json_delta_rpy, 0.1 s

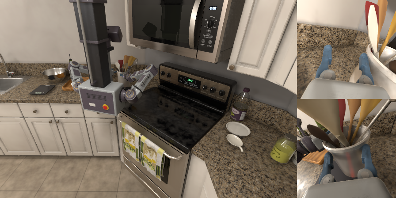R 466 20 201, 75 64 -14, 65 -76 -1, 72. L 543 169 200, 97 -22 -6, -22 -98 -2, 69. Base. Camera -937 -637 794, 83 24 -50, 29 -96 1

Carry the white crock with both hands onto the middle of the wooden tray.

{"left": {"grip": 1.00}, "base": {"forward": -0.1, "left": 18.9, "turn_left": 3.2}}
